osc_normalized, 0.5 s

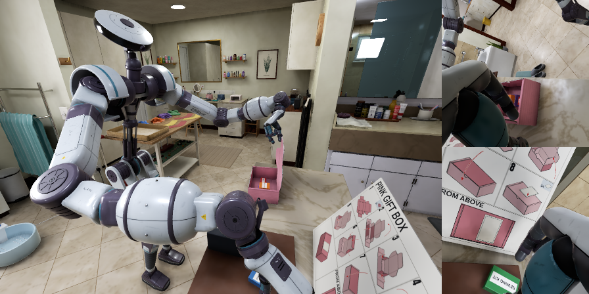R 855 -521 78, 0 0 -100, 92 -39 0, 35, tips 22 20 153, 21 96 154, 8 54 93. L 735 308 179, 38 -30 -87, 63 78 0, 17, tips 21 -32 153, 23 -84 155, 9 -54 93. Base. Camera 835 -812 585, -34 86 -38, 93 36 -3

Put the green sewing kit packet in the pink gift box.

[0.007, -0.009, -0.300, 0.001, -0.001, 0.012, 0.63, 0.001, 0.065, 0.000, 0.008, -0.063, 0.000, 0.000, 0.000, 0.000, 0.000, 0.000, 0.000, 0.000, 0.000, 0.000, 0.71, 0.000, 0.000, 0.000, 0.000, 0.000, 0.000, 0.000, 0.000, 0.000, 0.000, 0.000, 0.000]
